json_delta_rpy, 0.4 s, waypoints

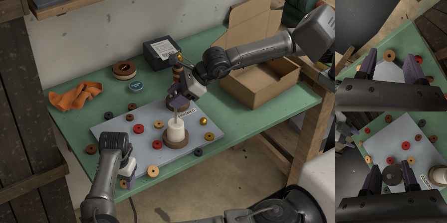R 600 137 1007, 30 64 -71, 91 -42 0, 40. L 518 382 851, 5 -5 -100, 77 64 0, 54. Base. Camera -318 708 1989, 62 -37 -69, -52 -85 -1

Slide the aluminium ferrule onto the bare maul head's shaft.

{"right": {"position": {"x": 0.0, "y": 0.0, "z": -74.0}, "rotation": {"roll": 0.0, "pitch": -0.1, "yaw": 0.0}, "grip": 0.02}, "left": {"position": {"x": -0.3, "y": 0.4, "z": 0.3}}, "base": {"forward": 0.0, "left": -0.5, "turn_left": 0.0}}
